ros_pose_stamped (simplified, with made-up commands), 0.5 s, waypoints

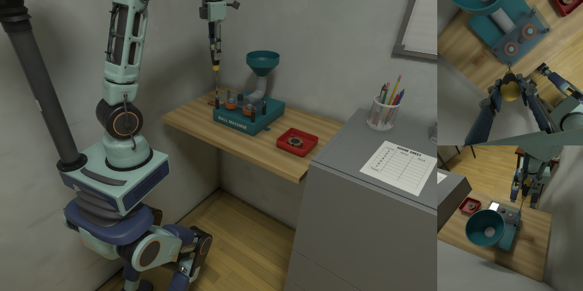R 497 -50 1100, -1 -1 -100, -61 -79 1, 32. Base. Camera -446 -622 1425, 70 43 -57, 50 -86 -2
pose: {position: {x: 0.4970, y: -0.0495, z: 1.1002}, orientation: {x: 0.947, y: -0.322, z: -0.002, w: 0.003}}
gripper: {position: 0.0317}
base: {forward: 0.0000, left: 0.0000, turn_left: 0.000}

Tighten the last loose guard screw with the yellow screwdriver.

pose: {position: {x: 0.4976, y: -0.0467, z: 1.0871}, orientation: {x: 0.831, y: -0.557, z: -0.002, w: 0.006}}
gripper: {position: 0.0226}
